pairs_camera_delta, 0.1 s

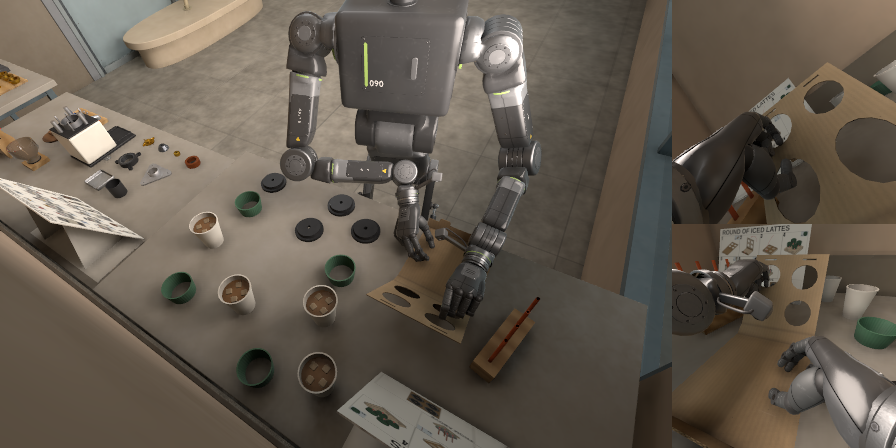R 253 73 980, 55 77 32, -53 62 -57, 35, tips 18 23 124, 24 74 125, 7 73 125, -10 41 64, -21 39 58. L 238 212 785, -35 93 14, 42 2 91, 12, tips 17 -29 106, 17 -68 108, 6 -44 68, -10 -41 60, -21 -40 55. Base. Camera 847, -9 -62 -78

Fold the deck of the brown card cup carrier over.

R: position x=+0 y=+4 z=+7 rotation rx=+0.6 ry=-0.3 rz=+0.3 grip=+2 thumb thumb_x=-2 thumb_y=-3 thumb_z=+0 index index_x=+0 index_y=+0 index_z=+0 middle middle_x=-1 middle_y=+0 middle_z=+1 ring ring_x=+0 ring_y=+0 ring_z=-1 little little_x=+0 little_y=+0 little_z=+0 | L: position x=+6 y=-15 z=+0 rotation rx=-6.7 ry=-3.2 rz=+3.3 grip=-12 thumb thumb_x=+0 thumb_y=-3 thumb_z=-2 index index_x=+0 index_y=+5 index_z=-2 middle middle_x=+0 middle_y=+0 middle_z=+0 ring ring_x=+0 ring_y=+0 ring_z=+1 little little_x=+0 little_y=+1 little_z=+1 | base forward=+0 left=+0 turn_left=+0.0
